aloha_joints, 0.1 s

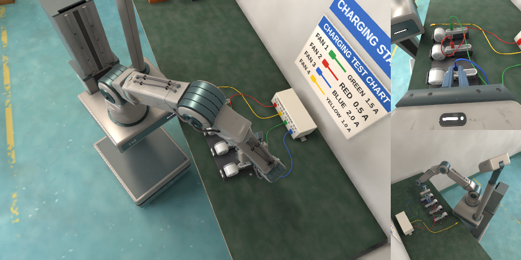R joints -13 54 12 86 23 81 33, 446 267 97, -72 27 -64, 36 93 -1, 11. Torso joints 481. Base. Camera 592 -161 991, -30 32 -90, 65 76 6
[-0.224, 0.941, 0.213, 1.498, 0.399, 1.417, 0.574, 0.10, 0.481, 0.000, 0.000, 0.000]

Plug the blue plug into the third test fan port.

[-0.215, 0.949, 0.213, 1.513, 0.394, 1.404, 0.550, 0.00, 0.481, 0.000, 0.000, 0.000]
